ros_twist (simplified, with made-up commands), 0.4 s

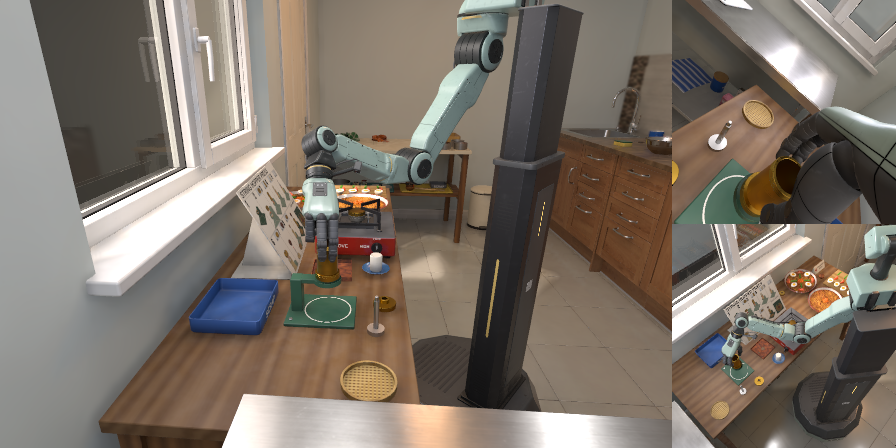R 85 648 176, 1 2 -100, -72 69 0, 55, tips 20 19 148, 31 93 150, 8 93 150, -13 48 80. Base. Camera -546 1249 561, 66 -66 -35, -71 -71 -1

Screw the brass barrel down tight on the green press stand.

twist: {linear: {x: 0.000, y: 0.001, z: 0.000}, angular: {x: 0.00, y: 0.01, z: 1.28}}
gripper: {position: 0.055}
thumb: {thumb_x: 0.000, thumb_y: 0.000, thumb_z: 0.000}
index: {index_x: 0.000, index_y: 0.000, index_z: 0.000}
middle: {middle_x: 0.000, middle_y: 0.000, middle_z: 0.000}
ring: {ring_x: 0.000, ring_y: 0.000, ring_z: 0.000}
cmd_vel: {linear: {x: 0.000, y: 0.000}, angular: {z: 0.000}}
